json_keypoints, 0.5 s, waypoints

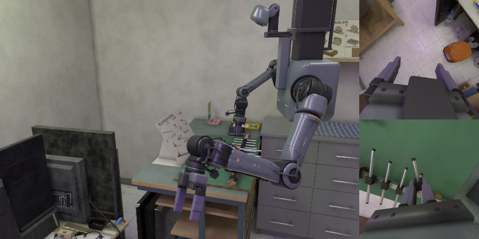R 239 -520 108, 12 3 -99, 30 -95 0, 19. L 524 622 243, 21 42 -88, 53 -81 -26, 94. Base. Camera 473 1400 769, 8 -96 -28, -100 -8 -2
{"right": {"points": [225.3, -524.1, 227.3, 233.3, -501.6, 108.1, 245.1, -538.7, 108.3]}, "left": {"points": [499.5, 571.2, 348.5, 554.3, 575.8, 227.6, 494.3, 667.9, 257.6]}, "base": [0.0, 0.0, 0.000]}

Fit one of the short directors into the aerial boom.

{"right": {"points": [144.3, -545.1, 206.3, 168.6, -541.0, 88.4, 163.7, -560.4, 88.4]}, "left": {"points": [499.6, 570.9, 348.5, 554.3, 575.8, 227.5, 494.2, 667.8, 257.7]}, "base": [0.0, 0.1, 0.000]}
